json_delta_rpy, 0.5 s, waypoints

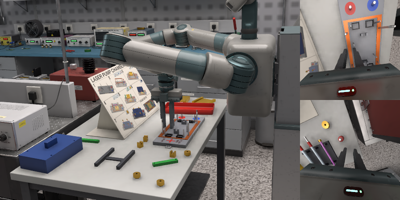R 774 -390 36, 0 0 -100, 86 -52 0, 28. L 391 66 28, 0 1 -100, -100 2 0, 24. Base. Camera -103 1553 633, 34 -89 -29, -94 -34 -5

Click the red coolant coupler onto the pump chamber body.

{"right": {"position": {"x": -7.8, "y": 31.6, "z": 39.4}, "rotation": {"roll": 0.1, "pitch": 0.0, "yaw": -0.8}}, "left": {"position": {"x": -0.1, "y": 0.0, "z": 58.9}, "rotation": {"roll": 0.0, "pitch": 0.1, "yaw": 0.0}}, "base": {"forward": 0.1, "left": 0.0, "turn_left": 0.0}}
